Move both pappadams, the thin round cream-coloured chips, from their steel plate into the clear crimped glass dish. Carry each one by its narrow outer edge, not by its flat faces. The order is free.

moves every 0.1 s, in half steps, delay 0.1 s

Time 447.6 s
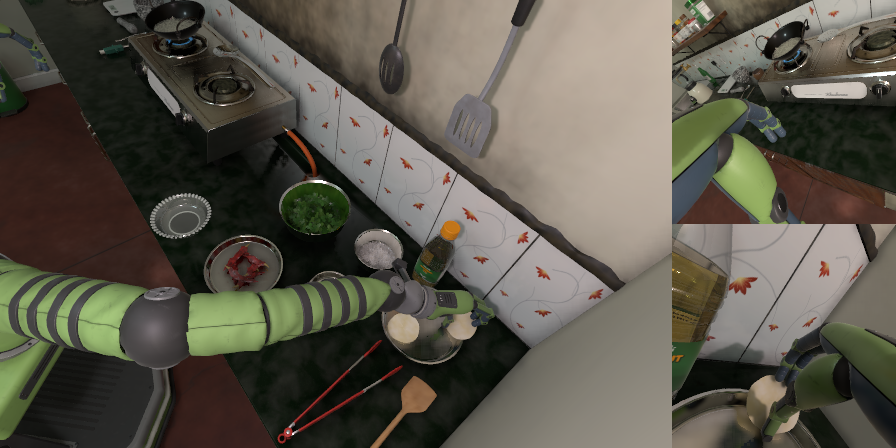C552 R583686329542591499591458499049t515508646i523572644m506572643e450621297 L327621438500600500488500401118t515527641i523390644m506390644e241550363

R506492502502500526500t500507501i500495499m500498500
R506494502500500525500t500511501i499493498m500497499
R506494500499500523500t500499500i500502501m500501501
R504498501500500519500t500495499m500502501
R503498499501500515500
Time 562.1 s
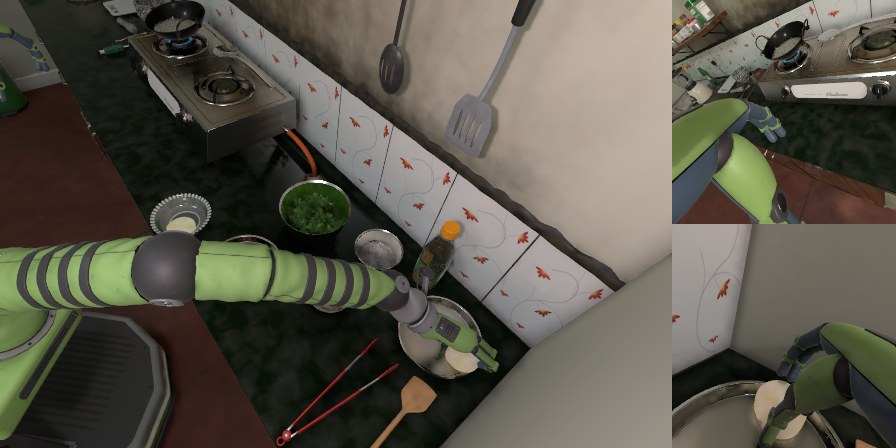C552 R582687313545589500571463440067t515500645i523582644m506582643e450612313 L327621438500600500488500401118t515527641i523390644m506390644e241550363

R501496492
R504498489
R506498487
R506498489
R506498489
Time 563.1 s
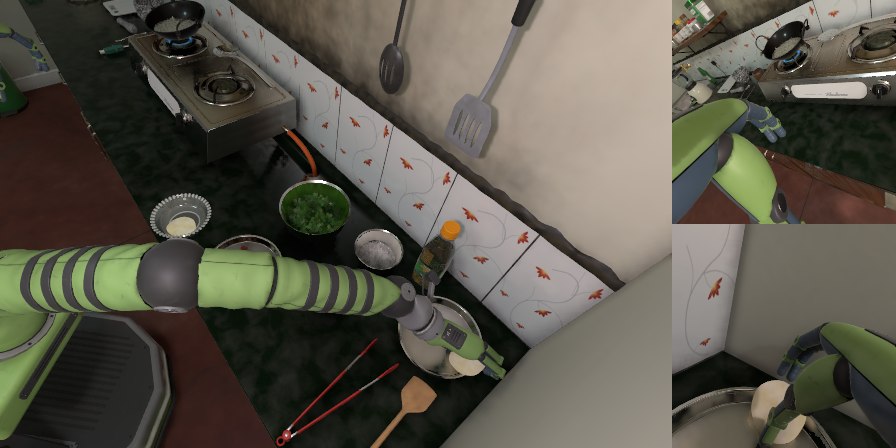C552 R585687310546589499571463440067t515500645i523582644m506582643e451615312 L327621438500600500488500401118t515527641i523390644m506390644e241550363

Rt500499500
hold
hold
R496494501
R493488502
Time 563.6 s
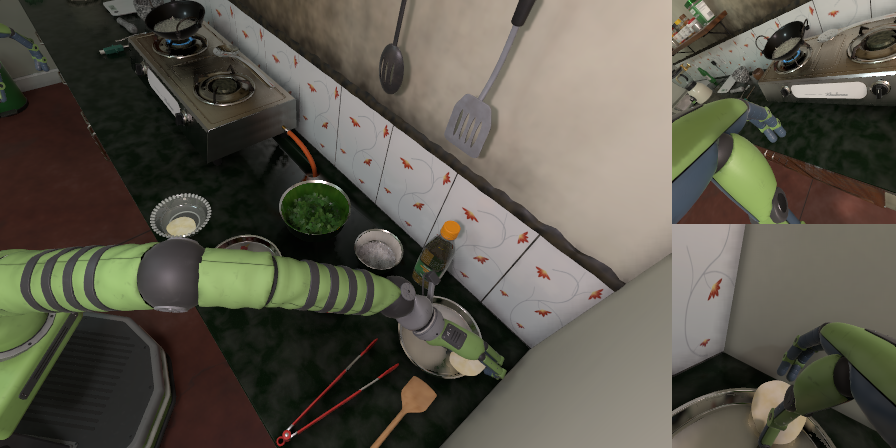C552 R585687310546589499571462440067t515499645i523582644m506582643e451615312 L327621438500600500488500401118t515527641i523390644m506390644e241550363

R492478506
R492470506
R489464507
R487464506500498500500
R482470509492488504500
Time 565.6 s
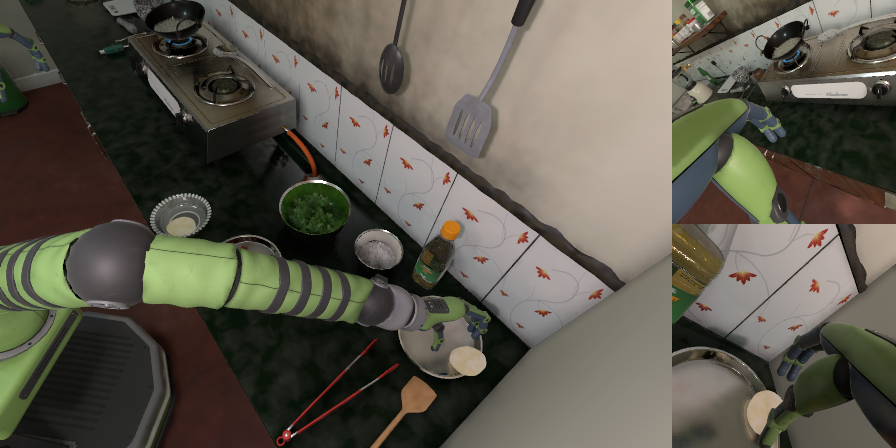C552 R573676316547586480586460533068t515499645i523582644m506582643e441596302 L327621438500600500488500401118t515527641i523390644m506390644e241550363

R496500501475466500500
R496500499475466498500
R499498497475466498500
R501500496476466496500
R503500497474466496500
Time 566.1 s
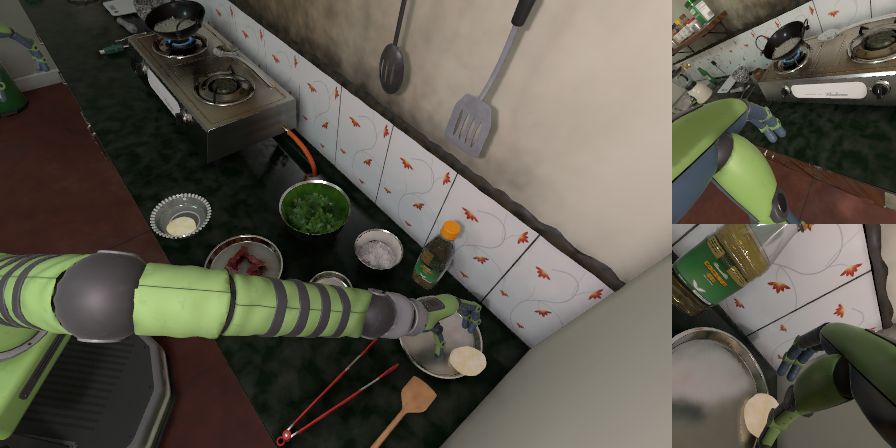C552 R573677316554581477572470562068t515499645i523582644m506582643e441599294 L327621438500600500488500401118t515527641i523390644m506390644e241550363

R504502495474466496500
R504502495476464496500
R506504494476464496500
R507504492477464494500
R511504493477464494500e509542480
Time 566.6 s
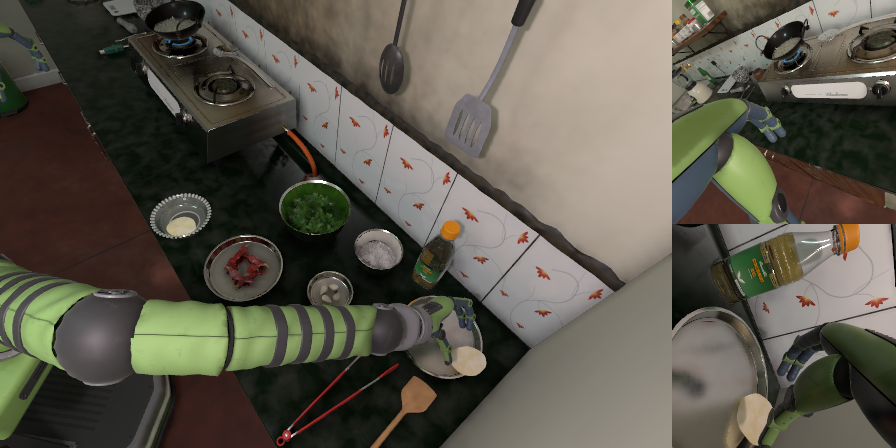C552 R576677315563574477550483585068t515499645i523582644m506582643e442607285 L327621438500600500488500401118t515527641i523390644m506390644e241550363

R512504489477464494500e511544485
R513506494477464494500
R514506490477464493500
R514508488479466493500
R509504490487478496500
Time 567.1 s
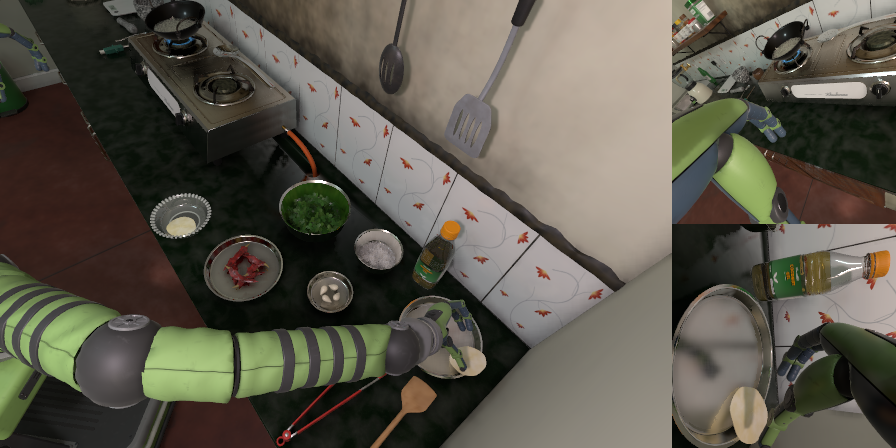C552 R579679313572567483526497597068t515499645i523582644m506582643e444615282 L327621438500600500488500401118t515527641i523390644m506390644e241550363

hold
hold
hold
hold
hold
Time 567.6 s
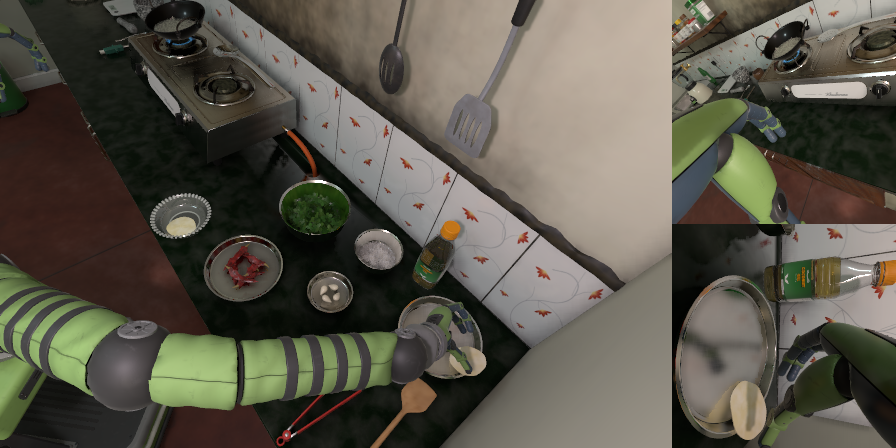C552 R580679312574566485519501598068t515499645i523582644m506582643e445620282 L327621438500600500488500401118t515527641i523390644m506390644e241550363

Rt500497500i499504501m499494498
Rt500489500i497514502m499476487
Rt500482499i494522501m499456461
Rt500479496i493523499m500462453
Rt500482495m501480456
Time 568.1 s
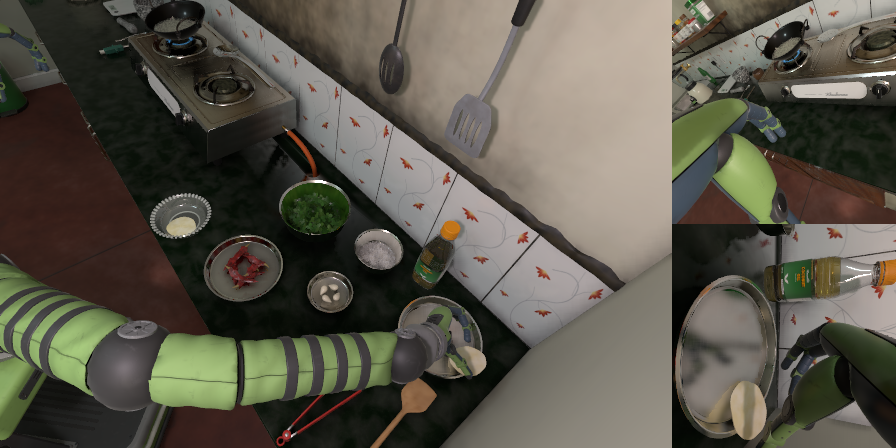C552 R580679312574566485519501598074t515483644i517604645m505539606e445620282 L327621438500600500488500401118t515527641i523390644m506390644e241550363

hold
Rt500496499m501499489
hold
R498498499t500504502i500497500
R504502495t500509502i500492500
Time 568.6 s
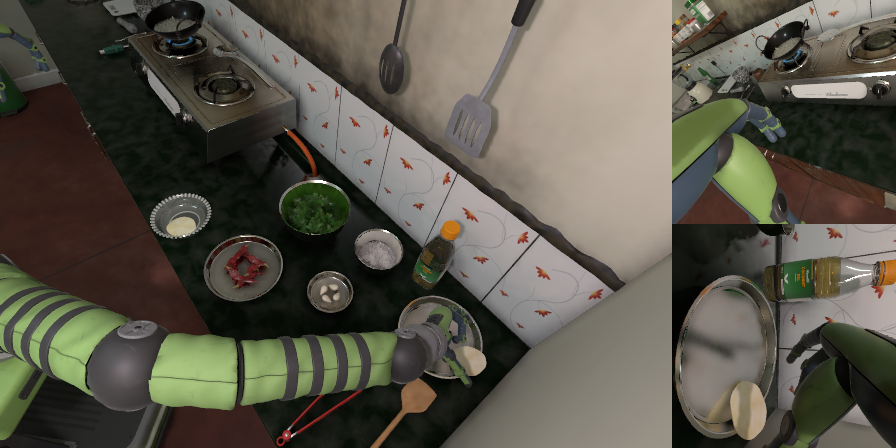C552 R580679312574566485519501598085t515472641i515610644m506534582e445620282 L327621438500600500488500401118t515527641i523390644m506390644e241550363

R508506488t500512502i500489500
R514512482500502500500t500506500i500489500
R518514478502506501500t500504500i500496500
R519518481502508501500i500498500m500500499
R516520482502508501500t500511502i500490500m500500497
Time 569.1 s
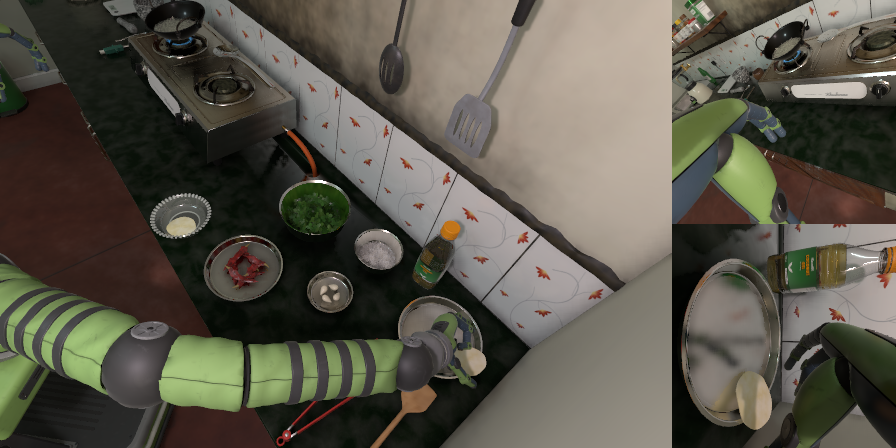C552 R583682309573567484521500598066t515485643i515597644m506534582e447624284 L327621438500600500488500401118t515527641i523390644m506390644e241550363

R511522487502506501500t500501501i500499500m500500499
R506524489t500508501i500492500m500500498
R501522492t500495501i500504500m500500501
R499520496
R498516499t500496499m500500502
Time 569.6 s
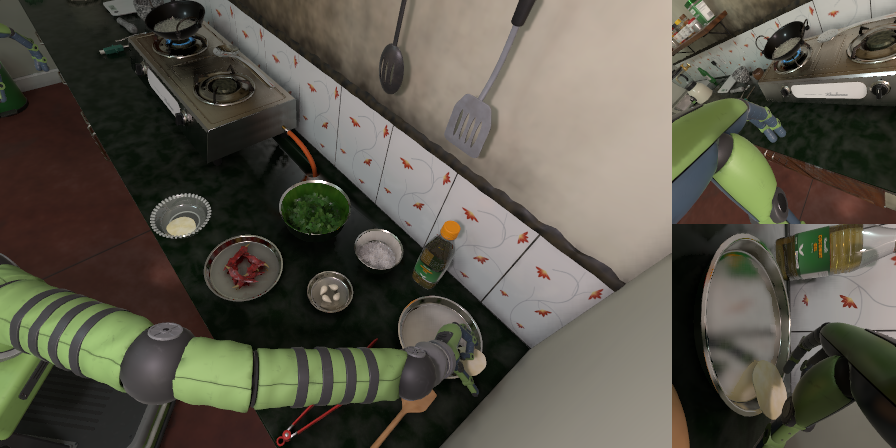C552 R586689306572567482525499597061t515487646i515594644m507534580e449631286 L327621438500600500488500401118t515527641i523390644m506390644e241550363

R498512499
Ri500501500
hold
hold
R497500501i500498499
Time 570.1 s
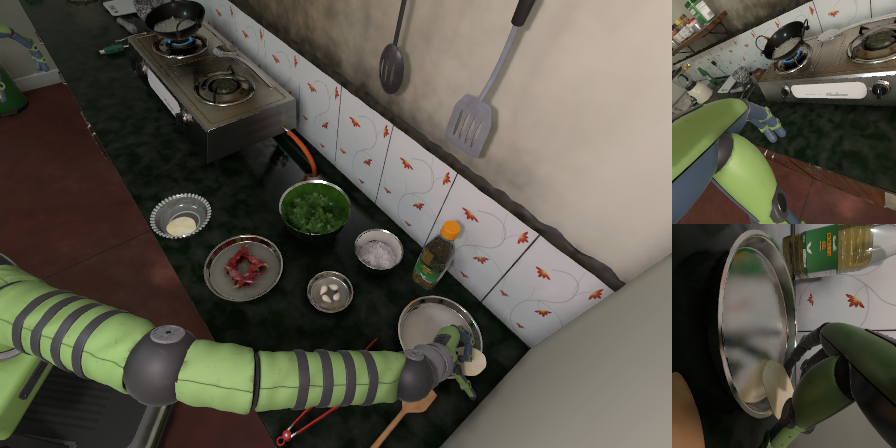C552 R586690306572567482525499597065t515485645i515596644m507534581e449632286 L327621438500600500488500401118t515527641i523390644m506390644e241550363

Rt500506498i500496500
Ri500495500
R496498499t500503498i500496500
hold
hold
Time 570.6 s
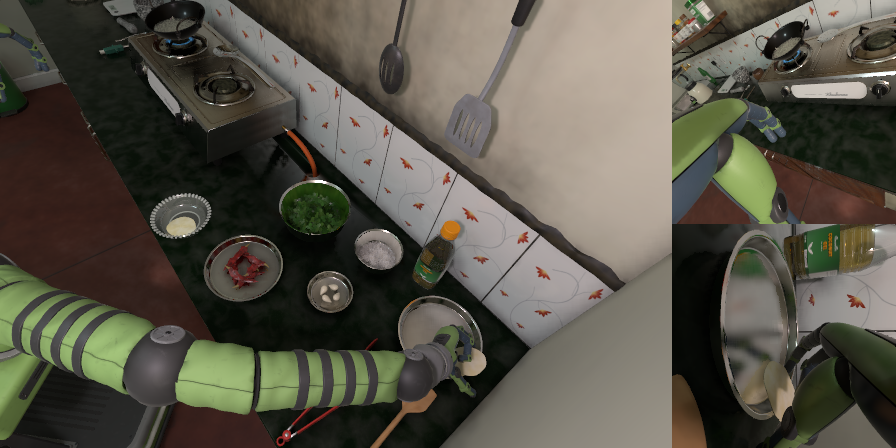C552 R586691306572567482525499597059t515488645i515590644m507534581e449632286 L327621438500600500488500401118t515527641i523390644m506390644e241550363

Rt500504498
Rt500500499
Rt500502501i500495500m500500498
Rt500502500i500499500m500499500
hold
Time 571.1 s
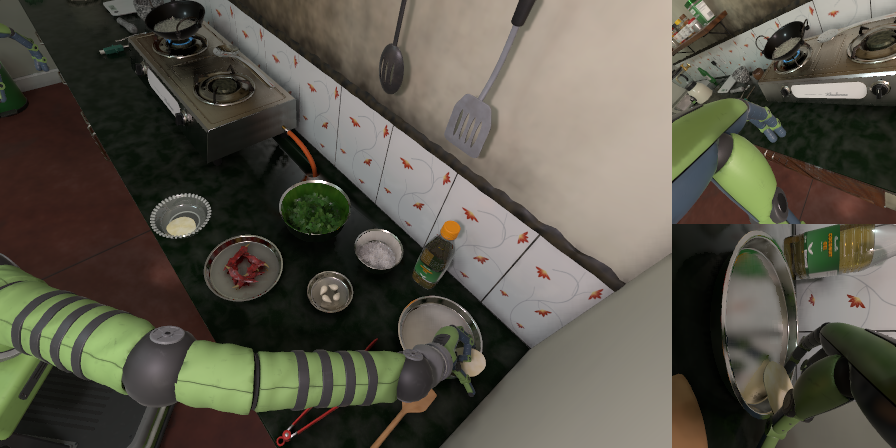C552 R586691306572567482525499597055t515491643i515588644m507534580e449632286 L327621438500600500488500401118t515527641i523390644m506390644e241550363

Ri500502500m500500501
hold
hold
Rt500502500i500498500
R498498499t500504501i500495500m500500497
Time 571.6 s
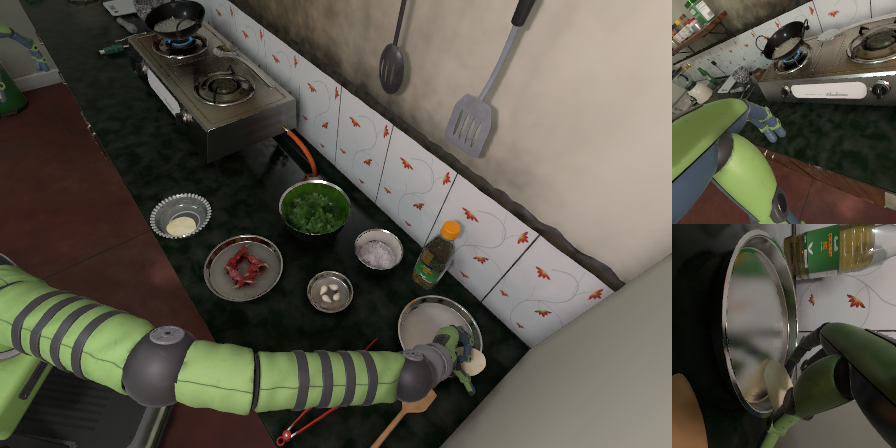C552 R586691306572567482525499597054t515493644i515590644m507533581e449632286 L327621438500600500488500401118t515527641i523390644m506390644e241550363

Rt500503501m500500496
Rt500503501i500495500m500500496
Rm500500496
Rm500500496
hold
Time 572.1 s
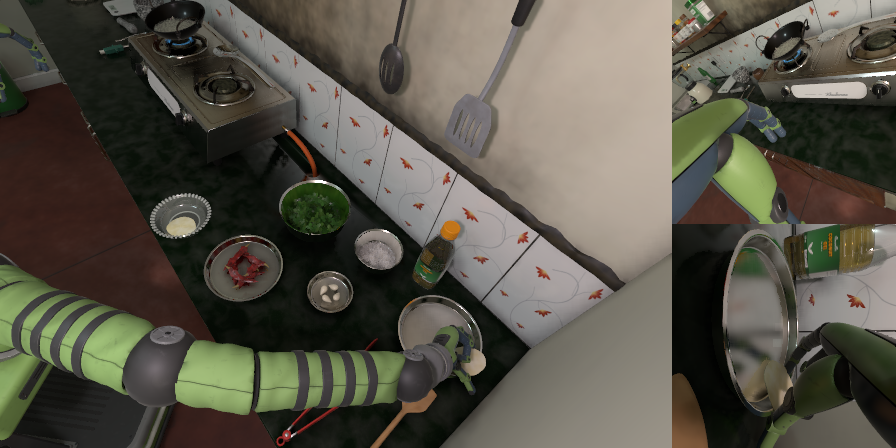C552 R586691306572567482525499597051t515495644i515589644m507534575e449632286 L327621438500600500488500401118t515527641i523390644m506390644e241550363

hold
R498494499
R498490499
R498486499
R496484499
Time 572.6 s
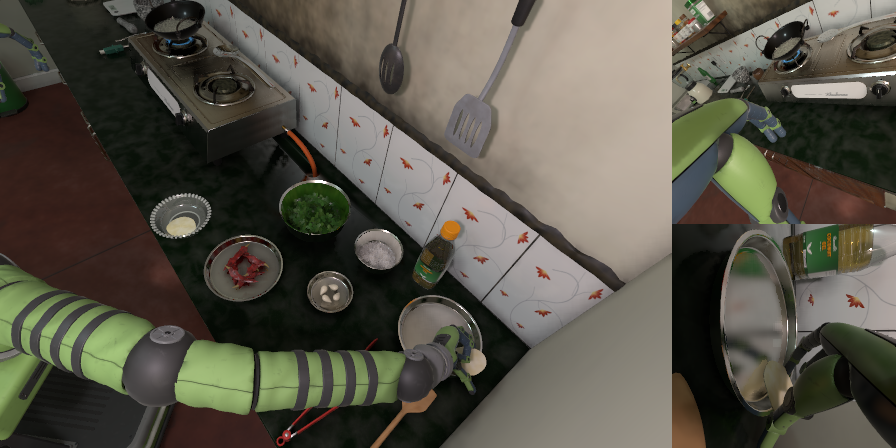C552 R586690306572567482525499597051t515495644i515588644m507534573e449632286 L327621438500600500488500401118t515527641i523390644m506390644e241550363

R496484499
R499484497
R498488499
hold
hold
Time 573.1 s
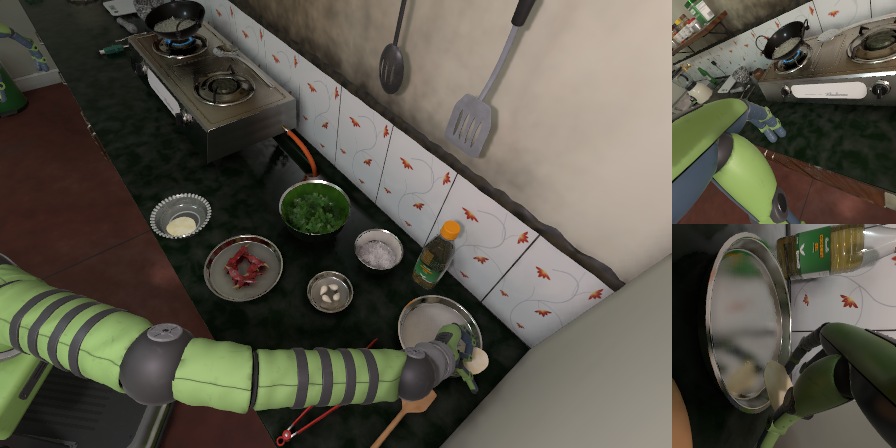C552 R586688306572567482525499597051t515495644i515588644m507534573e449630286 L327621438500600500488500401118t515527641i523390644m506390644e241550363

hold
R493484502
R486470504
R476452509
R467444512
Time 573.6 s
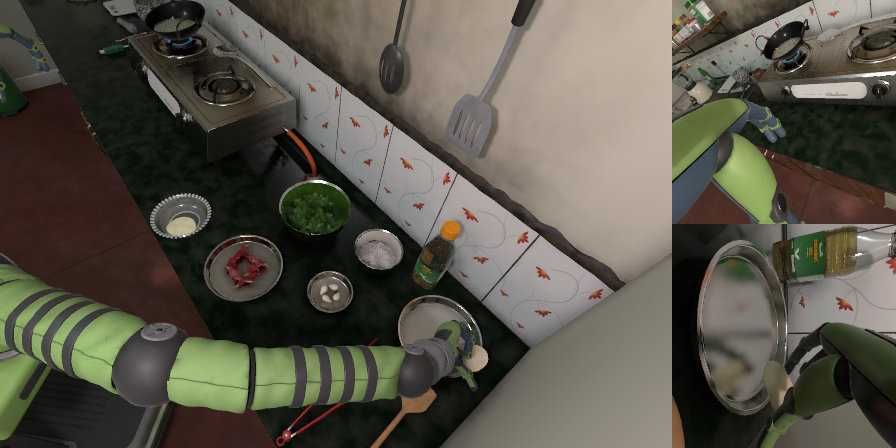C552 R584685307572567482525500597051t515495644i515588644m507534573e448627285 L327621438500600500488500401118t515527641i523390644m506390644e241550363

R452436524
R437436532499498502500
R421442542499496508500
R409452546500494513500
R403464552499492516500
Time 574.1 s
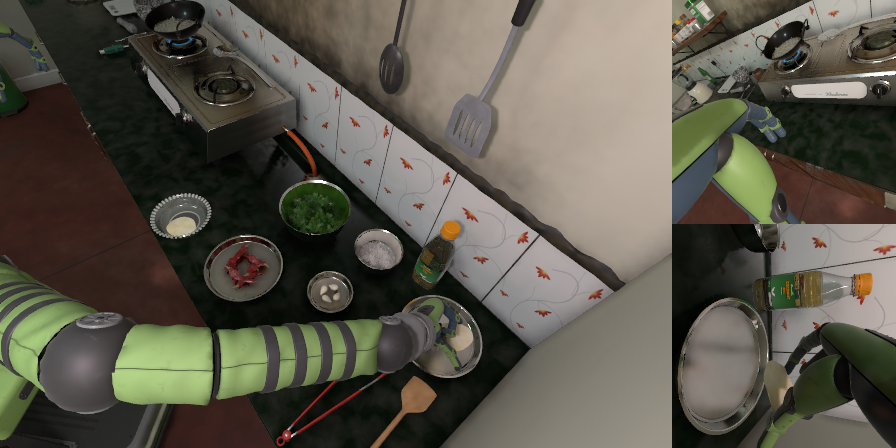C552 R571671314571569483523501597051t515495644i515588644m507534573e439608280 L327621438500600500488500401118t515527641i523390644m506390644e241550363

R398476553499492516500
R398482555499492516500
R397484557499492516500
R397484557499492516500e456422538
R397486557498492518500e454418558
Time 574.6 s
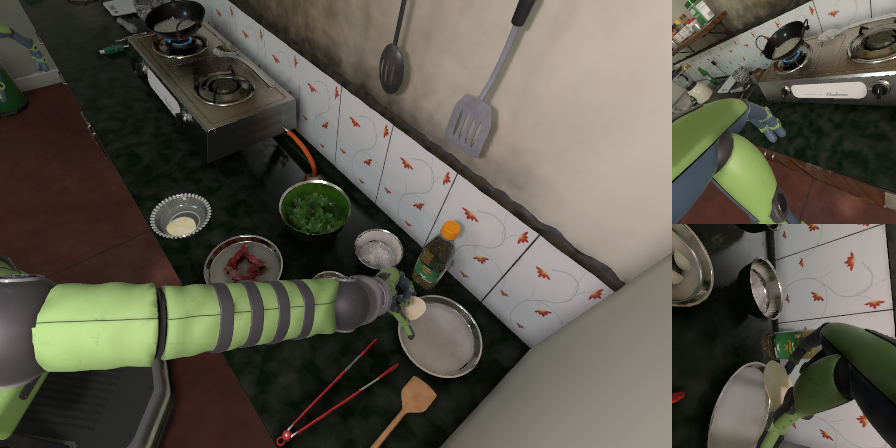C552 R547667327563576486517504598051t515495644i515588644m507534573e428588281 L327621438500600500488500401118t515527641i523390644m506390644e241550363

R398486555498492518500e454418571
R400484556499492516500e453424573
R400484556499492516500e450430574
R398486555499492516500e448436576
R398486555499492516500e446442581
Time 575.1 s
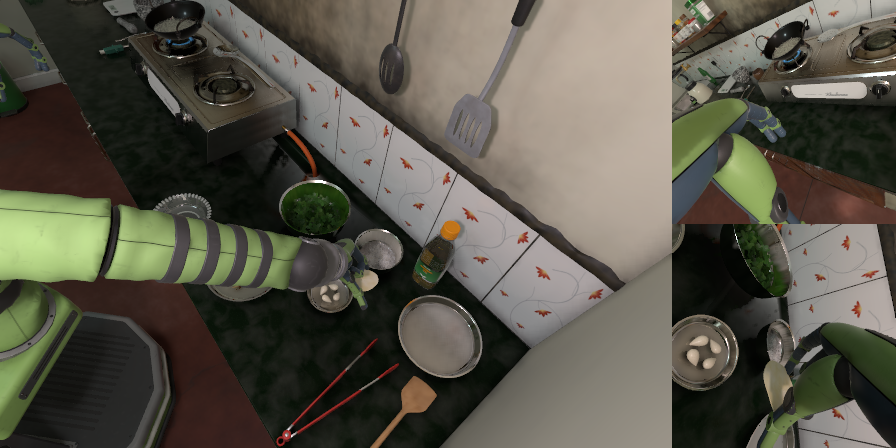C552 R524665340553584488510508599051t515495644i515588644m507534573e416569296 L327621438500600500488500401118t515527641i523390644m506390644e241550363

R397486557499492516500e443448584
R397484557499492516500e442454580
R398486555499492516500e442460569
R398486553499492516500
R397488552498492518500
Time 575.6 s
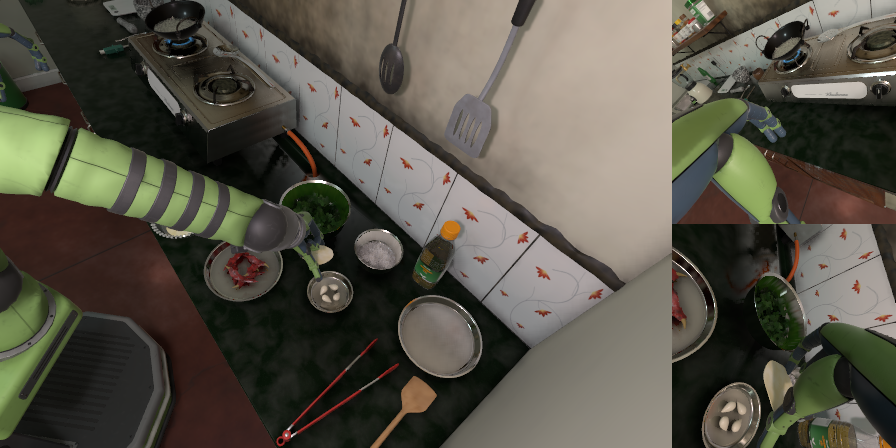C552 R500662353543590490503509600051t515495644i515588644m507534573e403557314 L327621438500600500489500401118t515527641i523390644m506390644e241550363

R397490551498492520500
R395494550496490520500
R395498550493486523500
R394502547489484526500
R395504544487482527500
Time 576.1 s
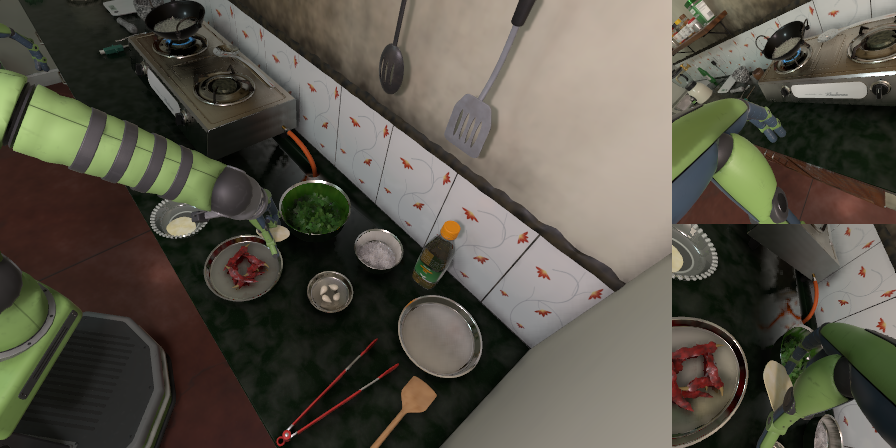C552 R472662367527596489491514599051t515495644i515588644m507534573e389551324 L327621438500600500488500401118t515527641i523390644m506390644e241550363

R395506544487482527500
R393506543487482527500
R391508542487482527500
R391508542487482527500
R391510542487482527500
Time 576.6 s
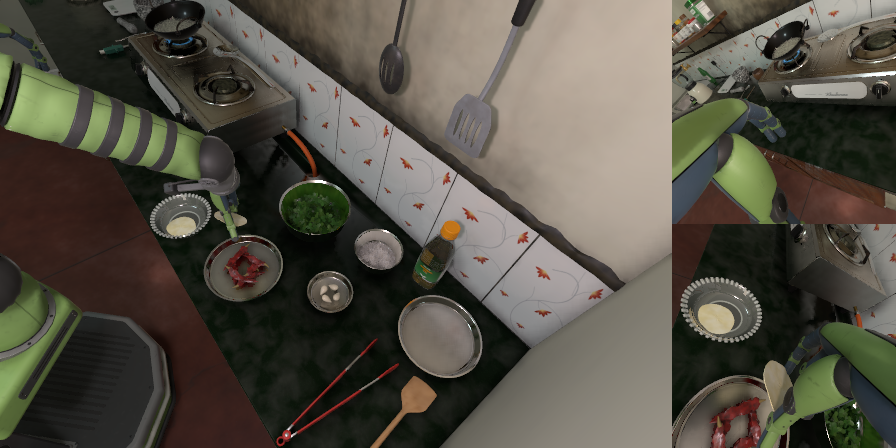C552 R449664375511598482475520595051t515495644i515588644m507534573e385550325 L327621438500600500488500401118t515527641i523390644m506390644e241550363

R394512541487484525500
R397516540490484524500
R402522535491488522500
R410528530492492518500
R428532521491498514500
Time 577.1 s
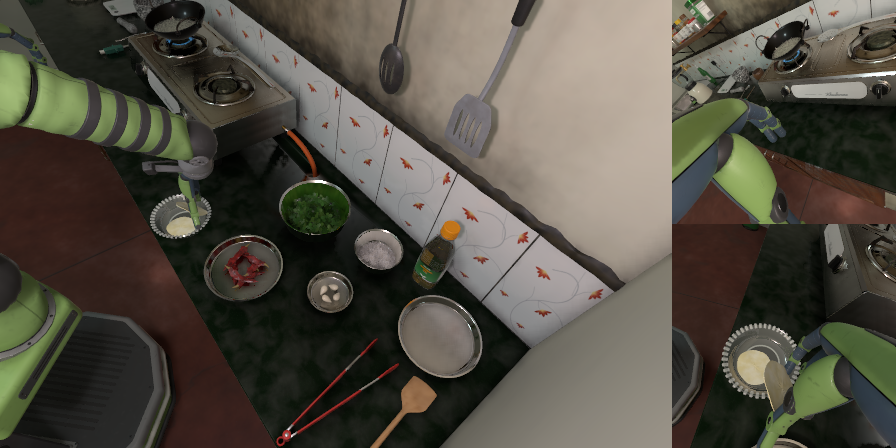C552 R423669385494596472459523588051t515495644i515588644m507534573e391551324 L327621438500600500488500401118t515527641i523390644m506390644e241550363

R443534513492500510500
R460532508496502507500
R471526505
R485514501
R492504499
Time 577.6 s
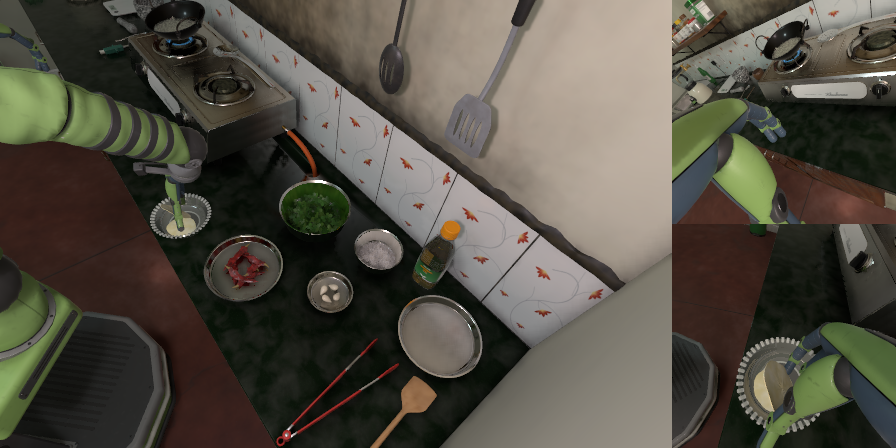C552 R414676387489594469458524588051t515495644i515588644m507534573e399555322 L327621438500600500488500401118t515527641i523390644m506390644e241550363

hold
hold
hold
hold
hold
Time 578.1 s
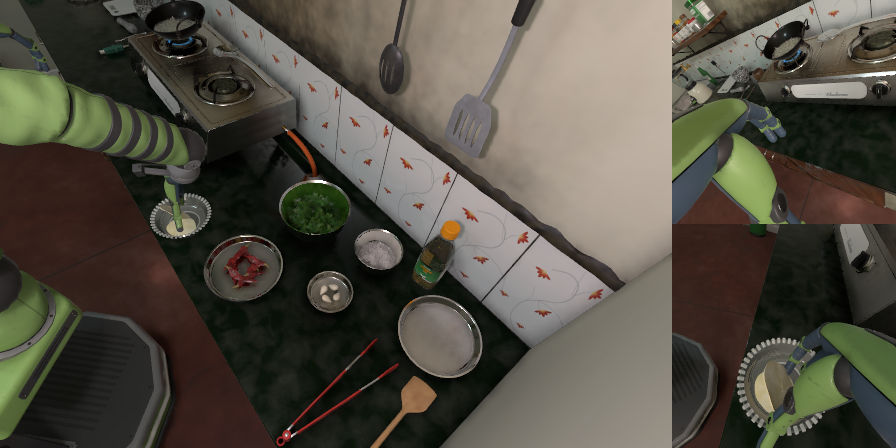C552 R414676387489594469458524588051t515495644i515588644m507534573e399555322 L327621438500600500488500401118t515527641i523390644m506390644e241550363

R499498497
hold
R499500496
R499498497
R499498497
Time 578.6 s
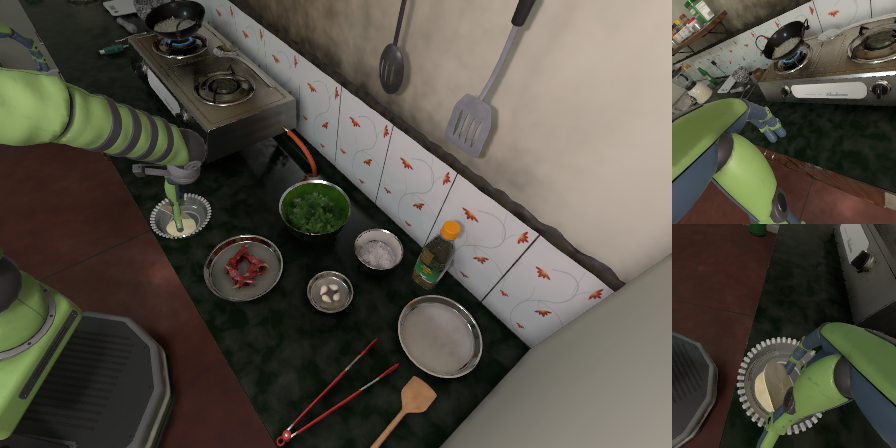C552 R414676387489594469458524588051t515495644i515588644m507534573e399555322 L327621438500600500488500401118t515527641i523390644m506390644e241550363

hold
R499500497
R498514499e529514488
R498528499e547524484
R499536497
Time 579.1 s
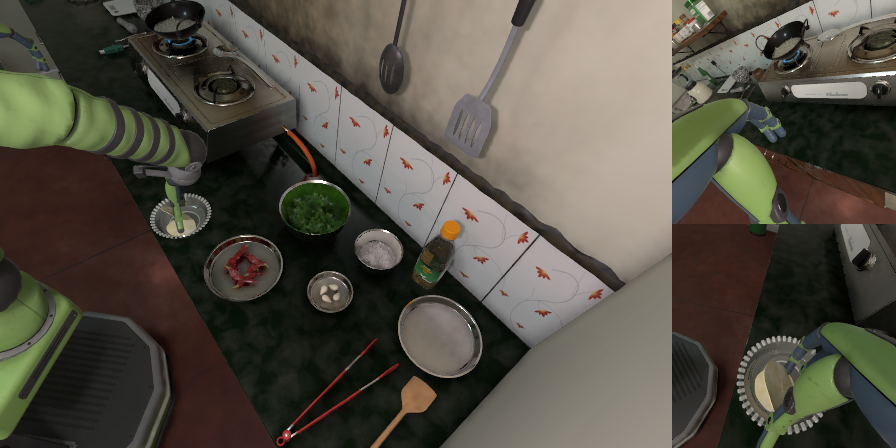C552 R414678387489594469458524588051t515495644i515588644m507534573e400555322 L327621438500600500488500401118t515527641i523390644m506390644e241550363

R496534499500500500500
R496528499
R496522499
R499514497
R498508499
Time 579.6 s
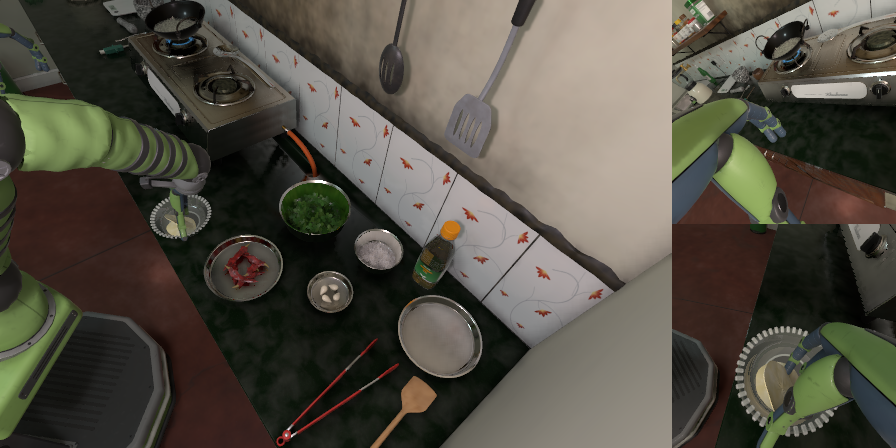C552 R414685387488594469458524588051t515495644i515588644m507534573e411562319 L327621438500600500488500401118t515527641i523390644m506390644e241550363

R498504499
hold
hold
hold
Rt500501500i500498500
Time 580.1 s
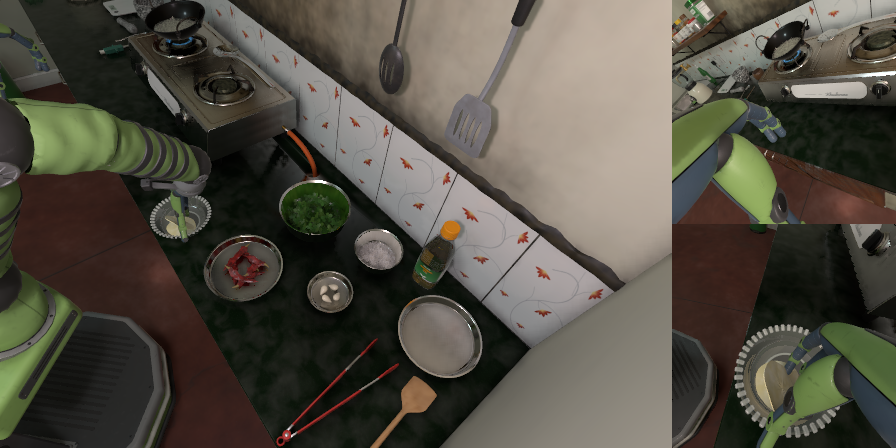C552 R414686387488594469458524588051t515495644i515588644m507534573e412562319 L327621438500600500488500401118t515527641i523390644m506390644e241550363

R499498497t500501500i500500501
Rt500499500i500501500
Rt500498500i500502500
Rt500497499i500502499
Rt500497500i500503500
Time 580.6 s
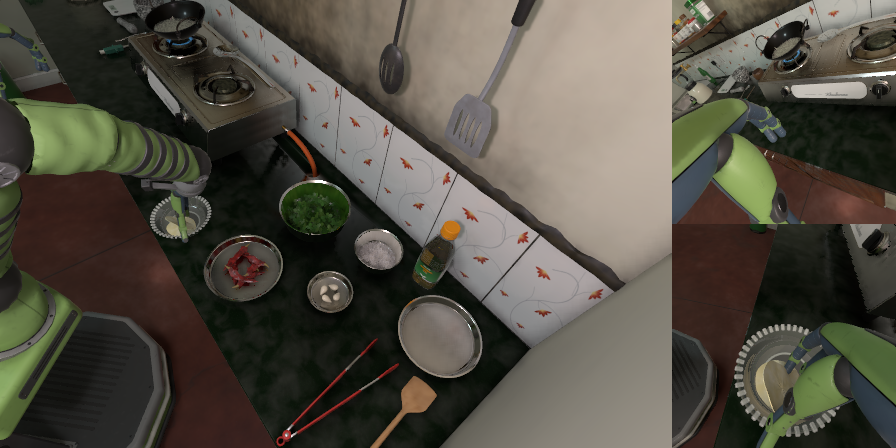C552 R414686387488594469458524588054t515493644i515590644m507534573e412562319 L327621438500600500488500401118t515527641i523390644m506390644e241550363

Rt500496499m500500502
Rm500500505
Rm500500505
hold
hold
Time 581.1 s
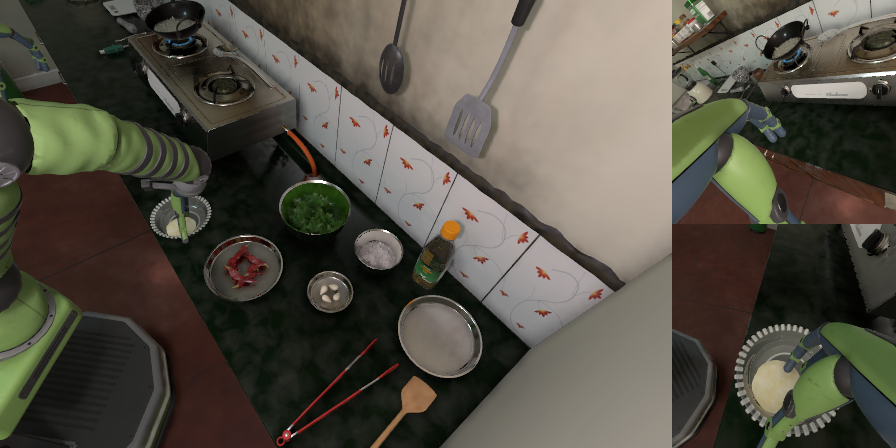C552 R414686387488594469458524588059t515489643i515593644m507533578e412562319 L327621438500600500488500401118t515527641i523390644m506390644e241550363

hold
R496496499
R496488499
R499474497m500500501
R499454497
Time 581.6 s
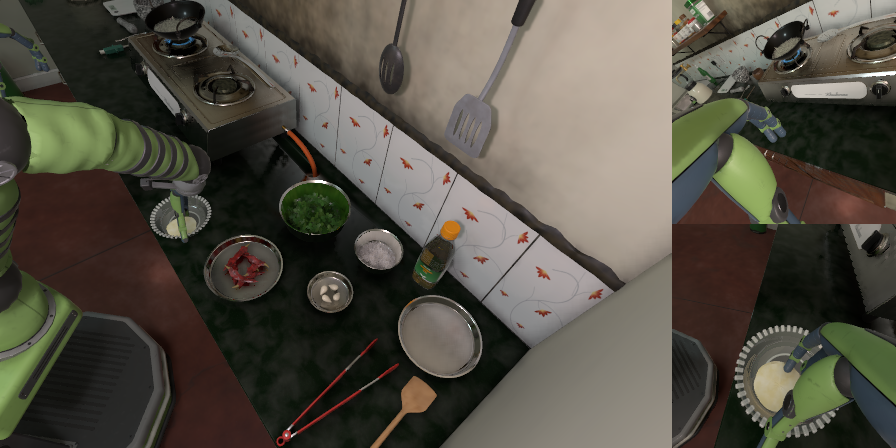C552 R414685387488594469458524588059t515489643i515593644m507534579e411562319 L327621438500600500488500401118t515527641i523390644m506390644e241550363

R499438497m500500502
R498426499
R498436499
R498460499
hold
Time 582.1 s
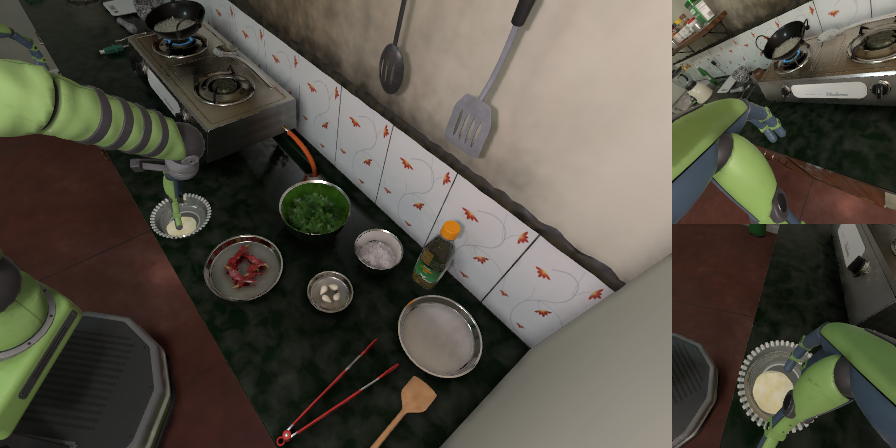C552 R414671387489594469458524588059t515489643i515593644m506534581e393552324 L327621438500600500488500401118t515527641i523390644m506390644e241550363

hold
hold
hold
hold
R491472501t500497502i500503500
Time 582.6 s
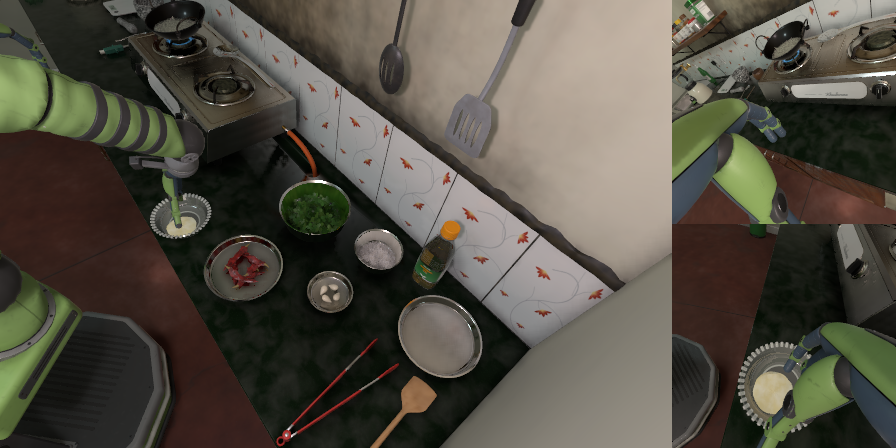C552 R414671387488594469458524588059t515489643i515593644m506534581e393552324 L327621438500600500488500401118t515527641i523390644m506390644e241550363

R482444505t500492501i500508500e421476529
R462416515t500488499i500513500e384468538
R444408524502500501500t500485496i500514500e376474531
R426414535506500500500e377480515
R412426538511498497500e384488500
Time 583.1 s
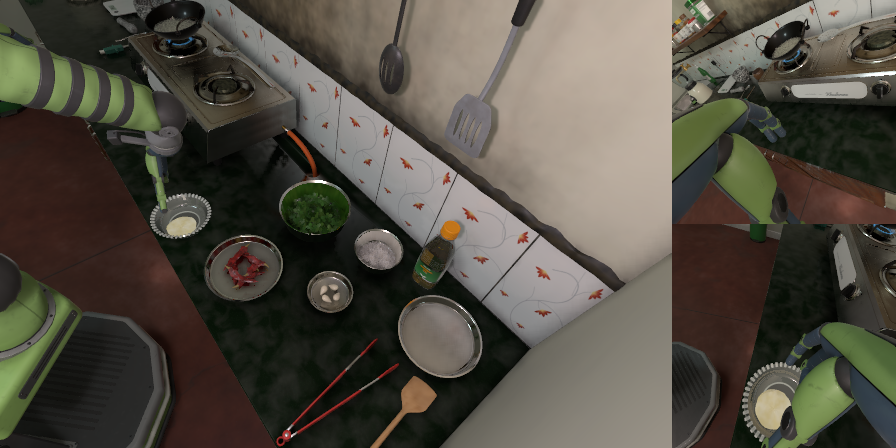C552 R407656391489595469458523588081t515476642i515608644m506534581e375547329 L327621438500600500489500401118t515527641i523390644m506390644e241550363

R402440544513498498500e394492489
R397452546515498499500e407496482
R401460545515500499500e423500479
R411466540513500498500e434502476
R429472531511498499500e452502480
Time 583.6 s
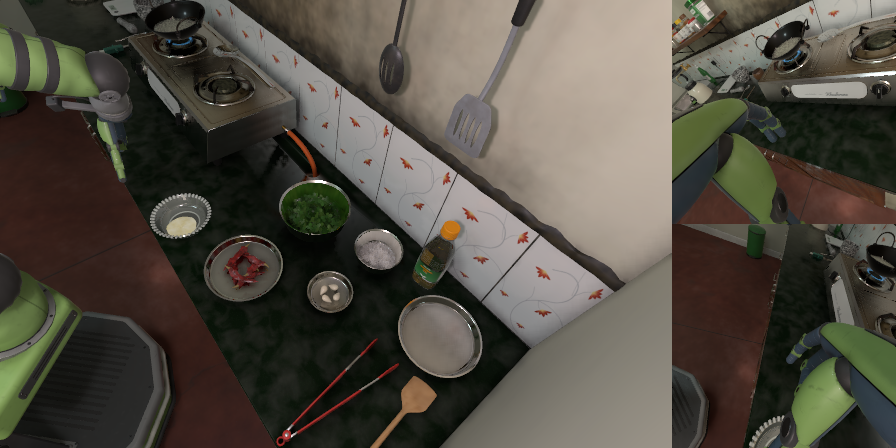C552 R385644402491598480458515589085t515472641i515610644m506534581e350545327 L327621438500600500488500401118t515527641i523390644m506390644e241550363

R446480522509498499500
R468488513
hold
hold
hold
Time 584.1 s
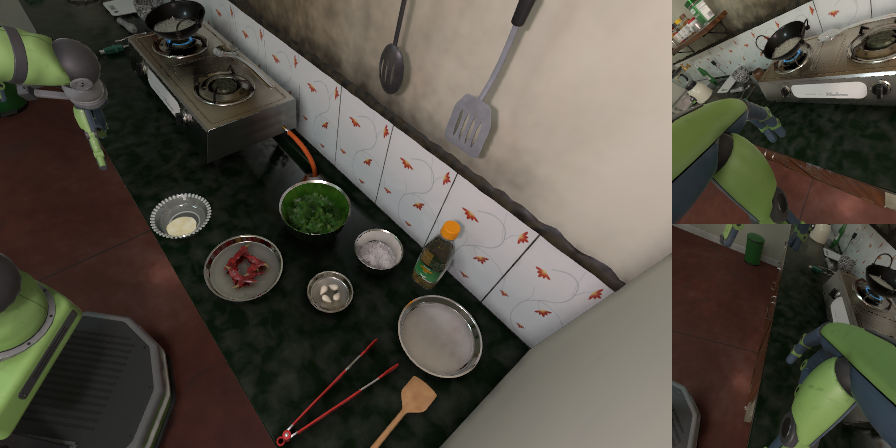C552 R376641406492598484457511590085t515472641i515610644m506534581e343546324 L327621438500600500488500401118t515527641i523390644m506390644e241550363

hold
hold
hold
hold
hold
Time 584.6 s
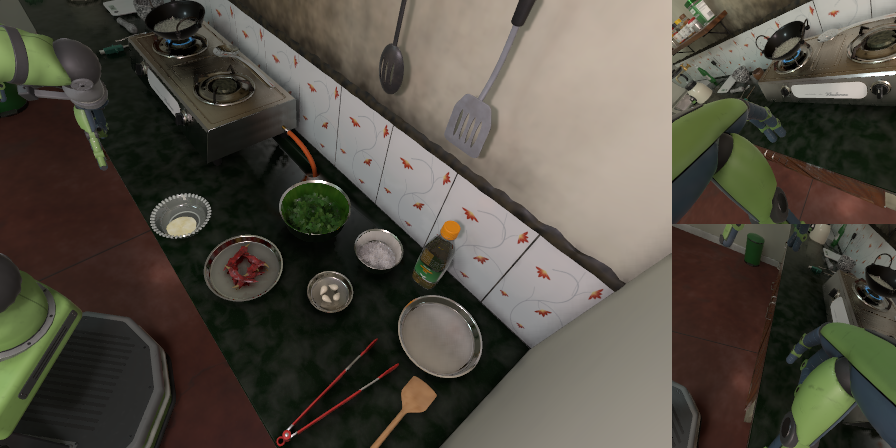C552 R376641406492598484457511590085t515472641i515610644m506534581e343546324 L327621438500600500488500401118t515527641i523390644m506390644e241550363

hold
hold
hold
hold
hold
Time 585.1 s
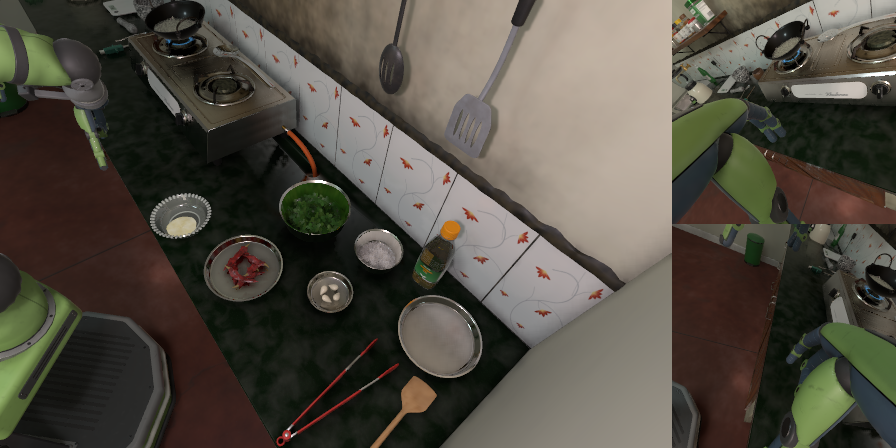C552 R376641406492598484457511590085t515472641i515610644m506534581e343546324 L327621438500600500488500401118t515527641i523390644m506390644e241550363

hold
hold
hold
hold
hold
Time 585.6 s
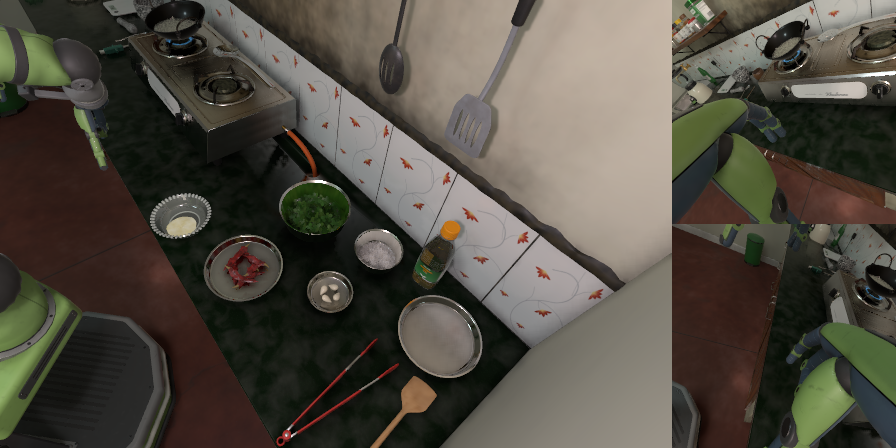C552 R376641406492598484457511590085t515472641i515610644m506534581e343546324 L327621438500600500488500401118t515527641i523390644m506390644e241550363

done
